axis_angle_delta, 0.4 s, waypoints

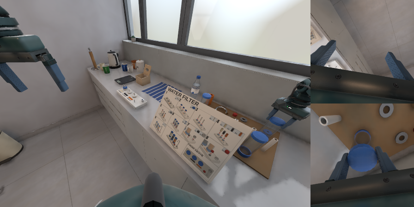R 478 -649 147, -1 0 -100, 95 30 -1, 57. L 379 317 419, 0 0 -100, 0 100 0, 110. Base. Camera 115 -1 563, 79 -1 -62, -1 -100 0

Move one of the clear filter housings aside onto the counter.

right position: 0.0 0.0 0.5; gripper: 4.6
left position: 0.0 0.0 0.0
base: 0.0 0.0 0.0
